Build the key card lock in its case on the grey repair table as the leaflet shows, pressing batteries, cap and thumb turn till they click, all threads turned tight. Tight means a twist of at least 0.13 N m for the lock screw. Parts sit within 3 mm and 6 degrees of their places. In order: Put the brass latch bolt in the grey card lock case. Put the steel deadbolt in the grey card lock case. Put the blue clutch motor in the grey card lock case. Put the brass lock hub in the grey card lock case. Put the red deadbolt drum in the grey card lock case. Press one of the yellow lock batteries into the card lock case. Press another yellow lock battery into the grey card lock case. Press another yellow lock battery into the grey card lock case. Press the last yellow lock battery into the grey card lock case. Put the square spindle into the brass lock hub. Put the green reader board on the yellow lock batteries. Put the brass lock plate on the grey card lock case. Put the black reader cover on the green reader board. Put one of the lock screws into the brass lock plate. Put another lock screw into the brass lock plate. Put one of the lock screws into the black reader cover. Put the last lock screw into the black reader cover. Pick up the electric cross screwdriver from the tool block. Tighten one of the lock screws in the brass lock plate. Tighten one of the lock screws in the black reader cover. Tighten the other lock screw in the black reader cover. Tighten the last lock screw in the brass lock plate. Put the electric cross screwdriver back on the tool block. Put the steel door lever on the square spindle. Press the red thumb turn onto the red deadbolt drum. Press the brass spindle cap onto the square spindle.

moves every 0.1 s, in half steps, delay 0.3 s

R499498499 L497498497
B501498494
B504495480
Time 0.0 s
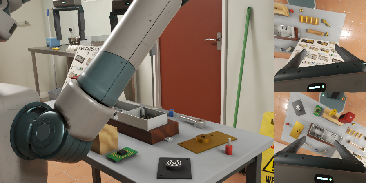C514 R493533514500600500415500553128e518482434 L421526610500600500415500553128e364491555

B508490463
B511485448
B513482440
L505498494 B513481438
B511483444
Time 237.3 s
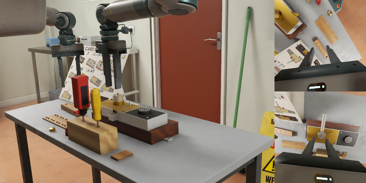C514 R469563540502600502566500425045e526486477 L424572578500600500402500480054e344476588

R382472436507508489500
R385512436507508489500
R395548442508508491500
R414584452508506491500
R434610464506506492500
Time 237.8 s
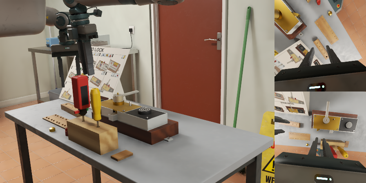C514 R447551529509599507562500422020e515482486 L424572578500600500402500480054e344476588

R454626473505506491500 L500498497
R469634481506506492500
R480626485506506492500
R490614490e465576480
R494590492505502496500e476574471
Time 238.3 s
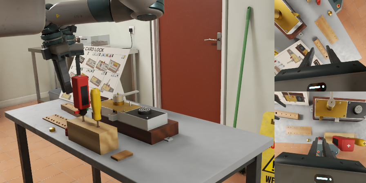C514 R432570521517598511558499419020e500496489 L424572578500600500402500480054e345477588

R498570494e484562472
R499542496
hold
hold
hold
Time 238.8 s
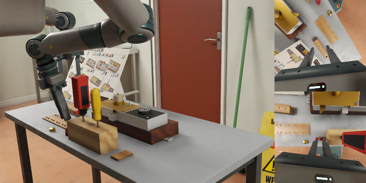C514 R430591520520597513556500417020e495510485 L424572578500600500402500480054e345476588

hold
R502510499500494500500
R503522500500490500500
R503534500
R502536499
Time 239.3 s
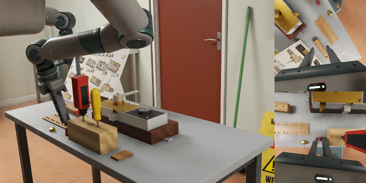C514 R430593520520597514557500418020e495511484 L424572578500600500402500480054e345476588

R500526497
hold
hold
hold
hold
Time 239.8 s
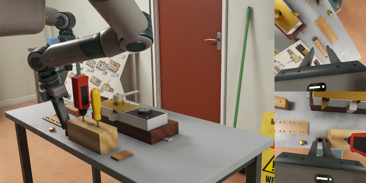C514 R430599520520597514560500420020e494513483 L424572578500600500402500480054e345476588

R500498497500500500480
hold
hold
hold
R500490497
R500474497
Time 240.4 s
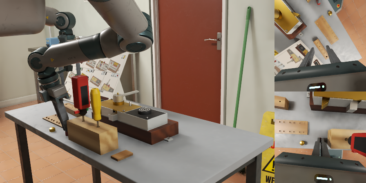C514 R430599520520597514560500420005e494513483 L424572578500600500402500480054e345476588

R500450497
R500430497
R500414497
R500408497
R511406501500490500500
R529410507500472500500e546430514
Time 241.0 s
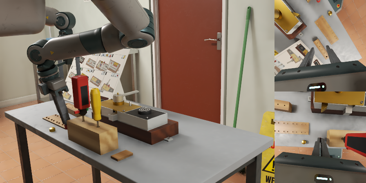C514 R430587520519597515560500420005e497509485 L424572578500600500402500480054e345476588

R558418514500448500500
R589428523500424500500
R612440529500406500500
R626452533500392500500
R625464532500388500500e631380436
